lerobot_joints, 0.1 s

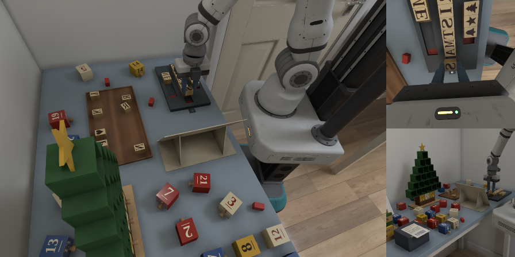R joints 4 11 138 0 30 -111, 394 -23 65, 0 0 -100, -96 -29 0, 29. Torso joints 434. Base. Camera 463 564 601, -11 -60 -79, -99 4 11
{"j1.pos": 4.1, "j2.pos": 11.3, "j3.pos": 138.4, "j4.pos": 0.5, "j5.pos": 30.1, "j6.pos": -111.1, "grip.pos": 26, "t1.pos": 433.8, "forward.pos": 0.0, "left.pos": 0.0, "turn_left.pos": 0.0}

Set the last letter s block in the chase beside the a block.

{"j1.pos": 3.9, "j2.pos": 11.5, "j3.pos": 138.5, "j4.pos": -0.6, "j5.pos": 30.3, "j6.pos": -110.2, "grip.pos": 0, "t1.pos": 433.8, "forward.pos": 0.0, "left.pos": 0.0, "turn_left.pos": 0.0}
